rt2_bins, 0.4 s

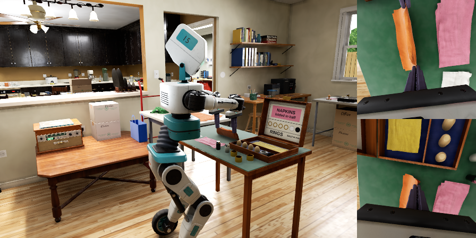R 510 111 85, 8 2 -100, -97 -22 -9, 2. L 466 300 86, 9 2 -100, -97 -22 -9, 2. Base. Camera -464 -1428 578, 32 92 -21, 94 -33 -2

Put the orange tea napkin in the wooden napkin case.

0 137 121 164 132 110 128 249 137 121 164 131 110 128 249 128 128 128
